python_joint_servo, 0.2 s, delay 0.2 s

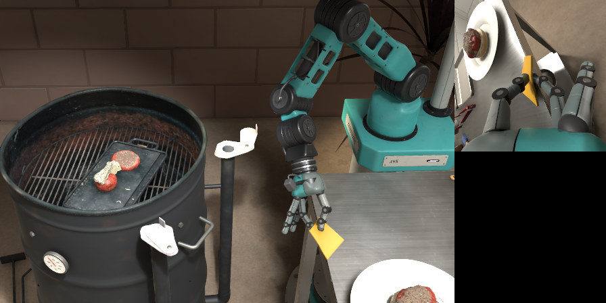R joints 57 42 111 -44 6 79, 470 -306 948, 71 18 -69, -32 -78 -53, 0, tips 0 -8 123, 19 77 116, 0 6 124, -19 77 116. Camera 1424 -590 1939, -78 6 -62, 5 100 2
arm.servo_j([0.991, 0.740, 1.933, -0.762, 0.098, 1.386])
arm.gripper.move(0.000)
arm.move_thumb(0.000, -0.008, 0.123)
arm.move_index(0.019, 0.077, 0.116)
arm.move_middle(0.000, 0.006, 0.124)
arm.move_ring(-0.019, 0.077, 0.116)

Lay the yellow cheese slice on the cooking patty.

arm.servo_j([1.000, 0.703, 1.908, -0.774, 0.148, 1.321])
arm.move_thumb(0.000, 0.004, 0.117)
arm.move_index(0.019, 0.072, 0.119)
arm.move_middle(0.000, -0.012, 0.115)
arm.move_ring(-0.019, 0.074, 0.118)
